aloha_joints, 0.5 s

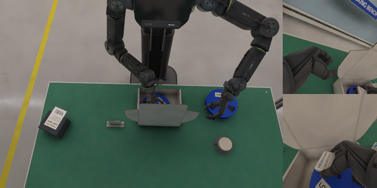R joints 5 13 -41 105 -14 -50 93, 481 22 77, 30 66 -69, 91 -42 0, 41, tips 12 3 105, 12 75 107, 5 38 53, -8 35 47, -18 35 43. L joints 47 72 -77 101 -1 8 145, 527 241 188, 16 -88 -44, -98 -19 4, 24, tips 13 -21 104, 18 -58 105, 3 -58 105, -10 -58 102, -23 -60 92. Torso joints 825. Base. Camera 891 -55 1194, -41 -3 -91, -4 100 -1
[0.827, 1.263, -1.342, 1.768, -0.025, 0.133, 2.527, 0.29, 0.013, -0.021, 0.104, 0.018, -0.058, 0.105, 0.003, -0.058, 0.105, -0.010, -0.058, 0.102, -0.023, -0.060, 0.092, 0.090, 0.224, -0.723, 1.841, -0.244, -0.868, 1.626, 0.51, 0.012, 0.003, 0.105, 0.012, 0.075, 0.107, 0.005, 0.038, 0.053, -0.008, 0.035, 0.047, -0.018, 0.035, 0.043, 0.825, 0.000, 0.000, 0.000]

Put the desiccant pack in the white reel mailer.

[0.650, 1.099, -1.080, 1.511, -0.003, 0.470, 2.294, 0.29, 0.013, -0.021, 0.104, 0.018, -0.057, 0.105, 0.003, -0.059, 0.105, -0.010, -0.059, 0.102, -0.023, -0.059, 0.092, 0.082, 0.168, -0.718, 1.684, -0.308, -0.744, 1.657, 0.53, 0.012, 0.002, 0.105, 0.012, 0.076, 0.107, 0.005, 0.037, 0.053, -0.008, 0.035, 0.047, -0.018, 0.035, 0.042, 0.826, 0.000, 0.000, 0.000]
